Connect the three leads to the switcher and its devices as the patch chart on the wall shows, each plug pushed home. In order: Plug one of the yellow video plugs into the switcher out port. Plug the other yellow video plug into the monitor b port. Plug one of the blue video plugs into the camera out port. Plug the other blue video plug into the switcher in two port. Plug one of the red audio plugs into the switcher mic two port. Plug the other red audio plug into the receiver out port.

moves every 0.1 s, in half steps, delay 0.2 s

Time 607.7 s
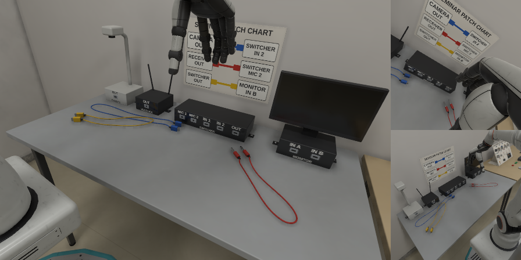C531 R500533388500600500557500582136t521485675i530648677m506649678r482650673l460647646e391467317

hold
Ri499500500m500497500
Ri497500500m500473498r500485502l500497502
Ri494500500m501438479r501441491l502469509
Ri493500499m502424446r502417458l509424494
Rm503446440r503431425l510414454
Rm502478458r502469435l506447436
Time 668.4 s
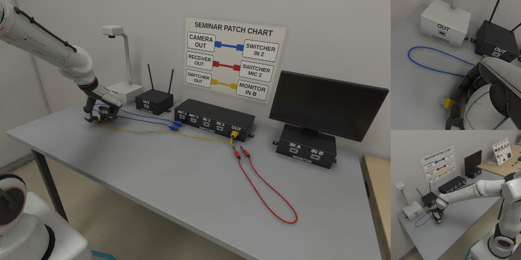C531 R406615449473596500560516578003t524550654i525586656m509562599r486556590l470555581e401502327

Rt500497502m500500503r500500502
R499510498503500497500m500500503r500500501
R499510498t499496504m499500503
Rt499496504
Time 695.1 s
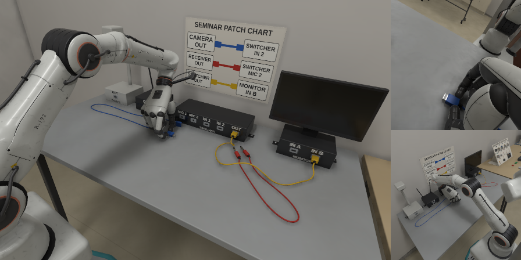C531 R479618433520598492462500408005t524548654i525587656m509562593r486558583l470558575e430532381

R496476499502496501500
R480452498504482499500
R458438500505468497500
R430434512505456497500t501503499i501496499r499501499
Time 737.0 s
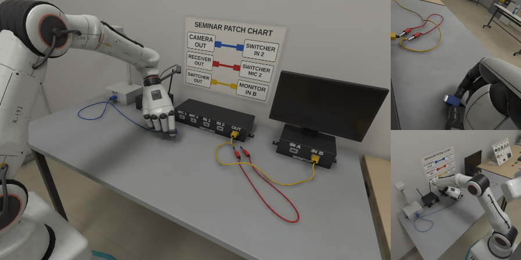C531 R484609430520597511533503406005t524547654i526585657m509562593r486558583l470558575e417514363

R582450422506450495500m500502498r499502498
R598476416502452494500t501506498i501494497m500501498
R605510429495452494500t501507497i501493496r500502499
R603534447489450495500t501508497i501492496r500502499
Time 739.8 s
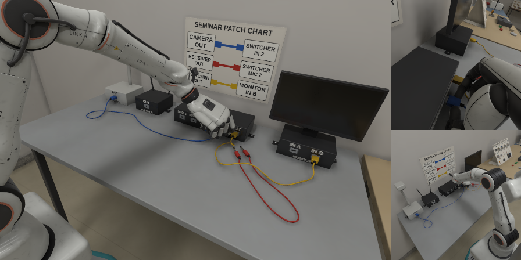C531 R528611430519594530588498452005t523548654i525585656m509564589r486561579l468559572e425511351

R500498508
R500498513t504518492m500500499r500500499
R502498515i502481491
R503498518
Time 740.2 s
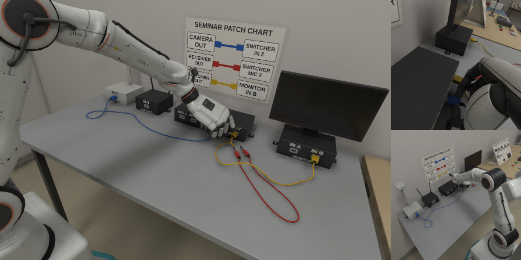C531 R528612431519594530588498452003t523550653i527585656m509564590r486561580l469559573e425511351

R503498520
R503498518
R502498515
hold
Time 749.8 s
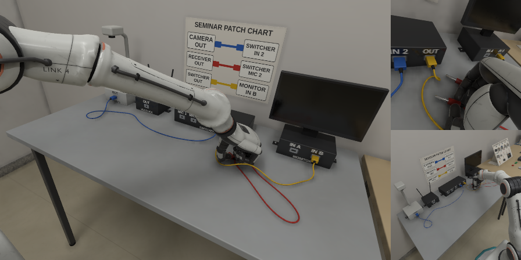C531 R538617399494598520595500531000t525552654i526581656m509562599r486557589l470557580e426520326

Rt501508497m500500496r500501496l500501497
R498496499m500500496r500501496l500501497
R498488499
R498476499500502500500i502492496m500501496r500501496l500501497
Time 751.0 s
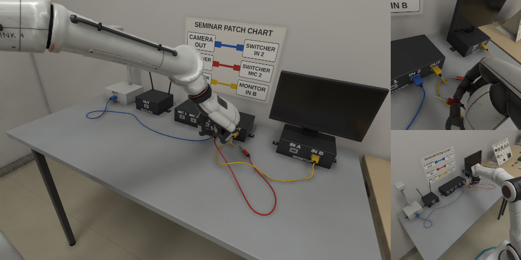C531 R511598408491596526599512490000t525552654i527581656m509564589r486561580l469560573e408510325

R393526564491538495500
R414538564491540489500
R448544555494534486500
R477538541496528486500
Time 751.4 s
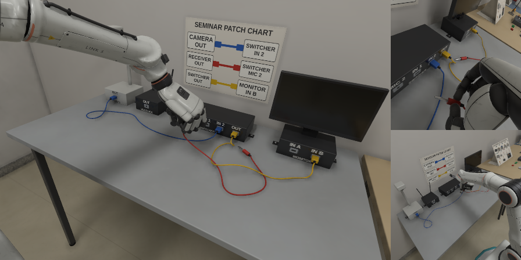C531 R493603419501598522594507465000t525552654i527581656m509564589r486561579l469560572e401510332

R494524521498516493500
hold
hold
hold
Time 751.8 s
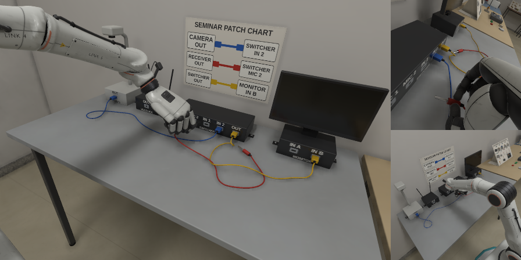C531 R491608425511598519588500453000t525552654i527581656m509564589r486561579l469560572e402514340

hold
hold
R501498498
R501500496
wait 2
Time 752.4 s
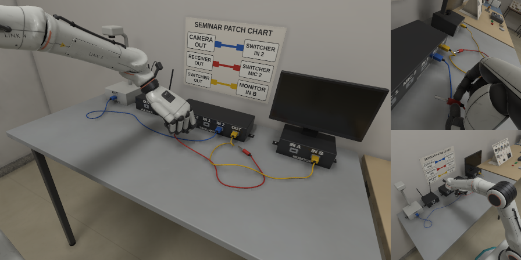C531 R491608425510598520588500453000t525552654i527581656m509564589r486561579l469560572e402514340

hold
R513504525501514502500
R528512552503526503500
R532516562501520502500
R526508552
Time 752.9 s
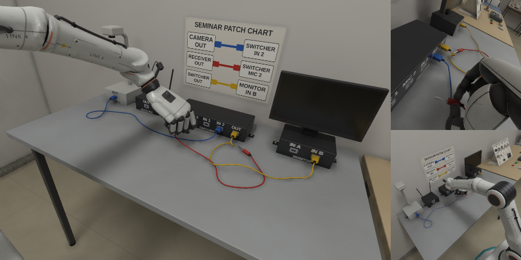C531 R493609429510597520585502447000t525552654i527581656m509564589r486561579l469560572e406519347

R517500532
R509498517
R507496512
R507498512
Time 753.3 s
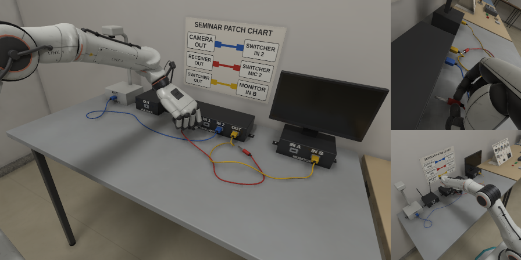C531 R498611438510598519582502442000t525552654i527581656m509564589r486561579l469560572e410527354

R504498507
R501498502
hold
hold
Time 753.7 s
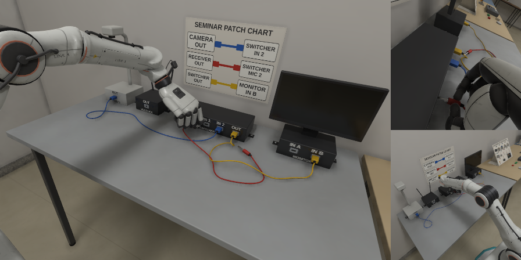C531 R499611440511598519582502442000t525552654i527581656m509564589r486561579l469560572e411528356

hold
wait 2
R498496499
hold
hold
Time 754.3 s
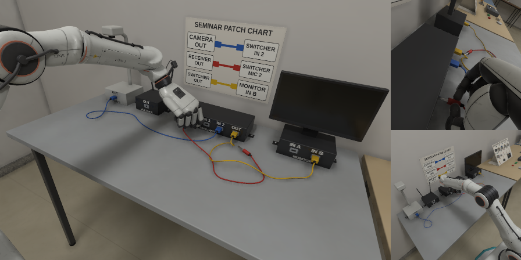C531 R499611441511597519582502442000t525552654i527581656m509564589r486561579l469560572e410528356

hold
R500496500t501513494i502487493m500500501r499500501
R501496504t502518491i503482490l501499500
R503496511t502518491r499500500
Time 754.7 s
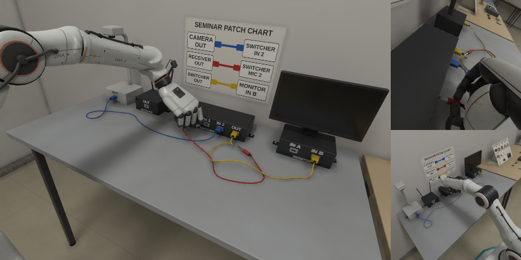C531 R499610441511597520582502442000t525552654i526581656m509564589r486561580l469560572e410528356

R508498517t502519491i503481490r500500499
R512496522m500500499
R513498525
R512498522l500501500
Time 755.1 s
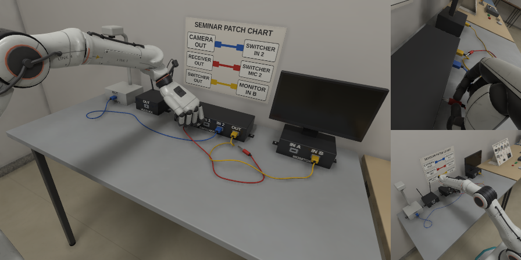C531 R501610444511598519581503442000t523554654i528580656m509564589r486561580l469559572e412532358

R512496524
R509496519
R506496514
R505496512
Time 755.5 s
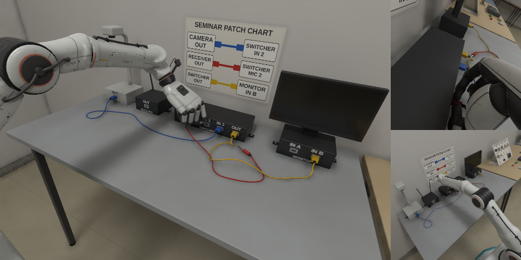C531 R502610447511598519581503442000t521554654i528580657m509564589r486561580l468560572e414536361

hold
hold
R498496499t506513493i500485492r500501499
R494496492t506511494i500487493
R495496490t506509495i501489494
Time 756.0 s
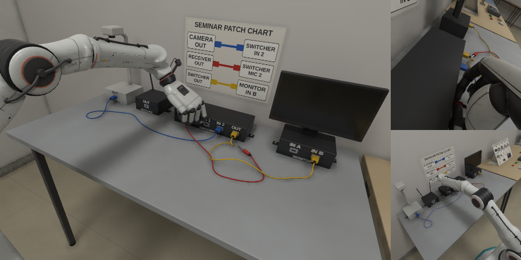C531 R503610447511597520581503442000t520554654i528580657m509564589r486561580l468560572e413535361

Rt505508496i502490495
R495498494t504507496i502492495
Rt502506497i501492496
R497498497t502507496i501491495
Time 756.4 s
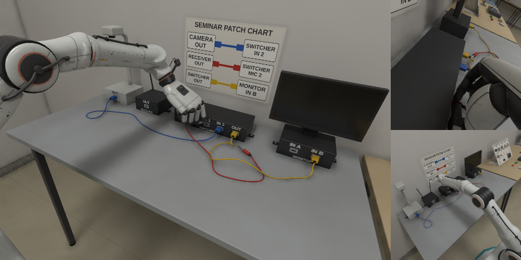C531 R502610447511597520582502443000t523553654i526580657m509564589r486562579l468560572e413534360

R501498502t502509495i502490494
R504500507t502510495i502489494
R503498503
R499498498
R497498495
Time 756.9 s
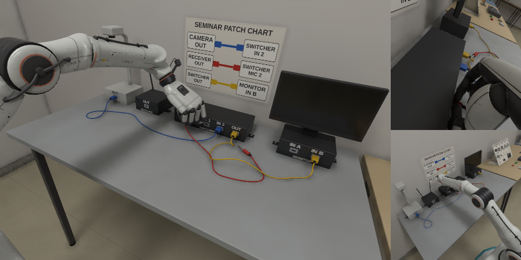C531 R502610447511598519582503442000t521553654i526580657m509564589r486562579l468560572e413535361

hold
hold
Rt501505498i501494497
Rt499500500i500499500
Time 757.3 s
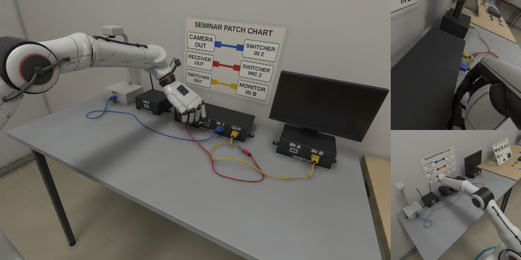C531 R502610447511597520582502443000t522553654i526580657m509564589r486562579l468560572e413535361

Rt500499500i500501500
Rt500498500i500502500
Rt501498500i500502500
Rt500497500i499503500
Rt501492500i499509499m500499506r500498505l501497503
Rt502491500i499511499m500499508l500498503
R501498498i499507500m500499508r500497509l500499506
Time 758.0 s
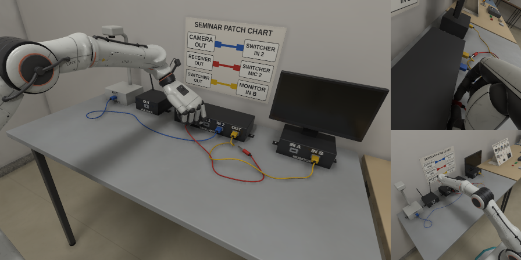C531 R502610447511597520582502443008t522546654i525588656m509563592r486560582l469558574e413535361

Rm499500509r500499506l501499504
Rm499500508r500500505l502497505
Rr500500503l501498505
Rm500500503r500500503l501499505
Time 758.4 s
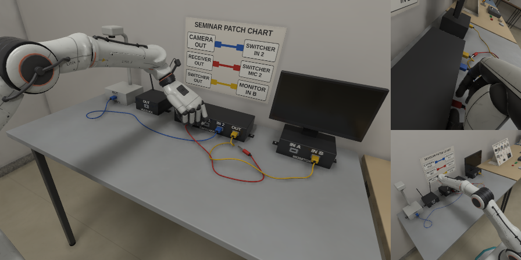C531 R502610447511597520582502443015t524541654i524593657m509562603r486559590l470555580e413535361

R499494498r500500503l501500503
R499484498r500499502l501500502
R500472500
R501458490500492506500r500499501
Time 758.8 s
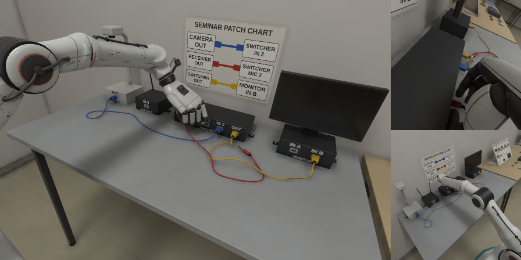C531 R502609447511597520582502443015t524541654i524593657m509562605r486558593l470555584e413534360

R504444474500476515500
R519432451502460521500
R541426431504448522500
R569434416507444519500
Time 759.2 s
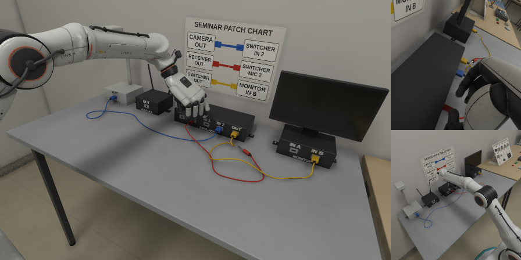C531 R503598442499598520590510457015t524541654i524593657m509562605r486557594l470555585e414528353

R588452414509446513500
R602474411511450505500
R605490412511454497500
R609504414511458491500
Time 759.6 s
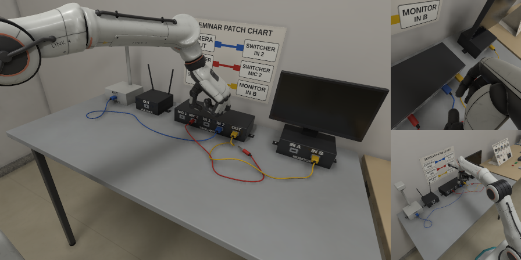C531 R522588422480596520598520501015t524541654i524593657m509562605r486557594l470555585e422523339

R608520419510460486500
R603540422510460482500
R595556426508460479500
R580566436506466479500
